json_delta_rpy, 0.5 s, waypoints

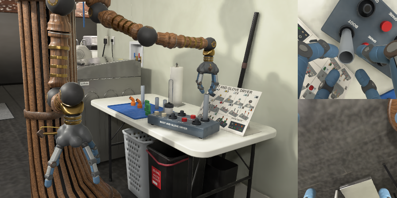R 301 -601 91, 0 0 -100, 42 91 0, 195, tips 0 -110 179, 109 0 179, 0 109 179, -109 0 179. L 779 247 267, 0 -1 -100, -63 -78 1, 49, tips 0 34 179, 34 0 179, 0 -34 179, -34 0 179. Base. Camera 720 -1440 547, -17 96 -20, 98 18 2

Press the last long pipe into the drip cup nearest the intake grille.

{"right": {"position": {"x": 0.1, "y": 0.2, "z": 0.0}, "thumb": {"thumb_x": 0.0, "thumb_y": 0.1, "thumb_z": 0.0}}, "left": {"position": {"x": -62.3, "y": 74.8, "z": 14.6}, "rotation": {"roll": 0.0, "pitch": 0.3, "yaw": 0.0}, "grip": 0.19, "thumb": {"thumb_x": 0.0, "thumb_y": -3.2, "thumb_z": -1.2}, "index": {"index_x": -3.6, "index_y": 0.0, "index_z": -1.2}, "middle": {"middle_x": 0.0, "middle_y": 3.9, "middle_z": -1.4}, "ring": {"ring_x": 3.9, "ring_y": 0.0, "ring_z": -1.4}}, "base": {"forward": 0.1, "left": 0.1, "turn_left": 0.0}}
